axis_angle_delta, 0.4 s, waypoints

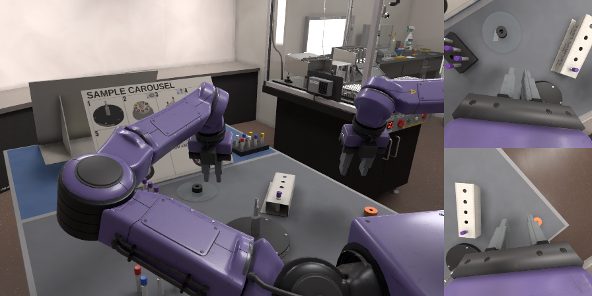R 500 -53 122, 33 -7 -94, -18 -98 0, 39. L 534 293 111, 32 -9 -94, -28 -96 0, 19. Base. Camera -242 398 511, 91 -15 -39, -16 -99 1

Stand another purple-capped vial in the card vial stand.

right position: 0.0 0.0 0.1
left position: 1.8 17.1 -0.5; rotation: 0.09 0.30 -0.95 1.3
base: 0.0 0.0 0.0
